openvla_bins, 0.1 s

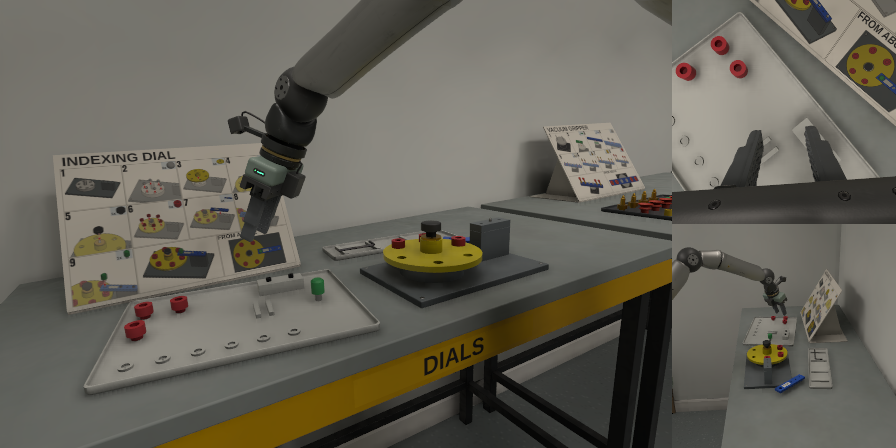R -131 8 612, -36 88 32, 28 -22 93, 40. Camera 260, -6 -97 -22

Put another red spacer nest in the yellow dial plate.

110 138 125 129 131 131 92
